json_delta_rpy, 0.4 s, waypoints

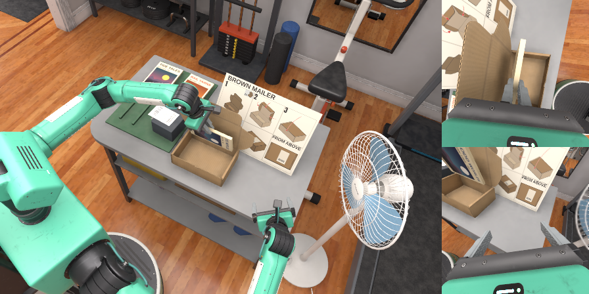R 617 -407 155, 66 51 -55, 72 -64 26, 110. L 655 -61 224, 33 -25 -91, -93 -27 -27, 10. Base. Camera 107 -532 1192, 45 33 -83, 68 -73 7

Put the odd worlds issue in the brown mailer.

{"left": {"position": {"x": -6.3, "y": 3.8, "z": -105.4}, "rotation": {"roll": 3.6, "pitch": -13.3, "yaw": -1.1}, "grip": 0.00}}
